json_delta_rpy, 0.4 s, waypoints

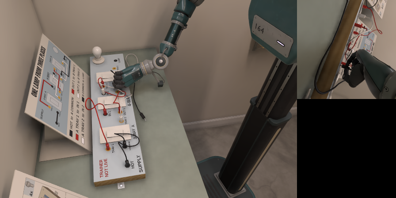R 427 -407 59, 63 -68 -39, 75 66 4, 0, tips 17 36 106, 18 56 109, 6 45 62, -10 43 56, -22 42 51. Base. Camera 609 394 787, -28 -63 -72, -92 39 1

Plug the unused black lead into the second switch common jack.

{"arm": {"position": {"x": -6.9, "y": -0.5, "z": -16.1}, "rotation": {"roll": 0.3, "pitch": 0.4, "yaw": 0.0}, "thumb": {"thumb_x": 3.3, "thumb_y": 20.4, "thumb_z": -13.3}, "index": {"index_x": 5.0, "index_y": -20.2, "index_z": -15.2}, "middle": {"middle_x": 0.0, "middle_y": 0.0, "middle_z": -0.1}, "ring": {"ring_x": -0.3, "ring_y": -0.6, "ring_z": 0.4}, "little": {"little_x": 0.3, "little_y": 0.0, "little_z": -0.1}}}
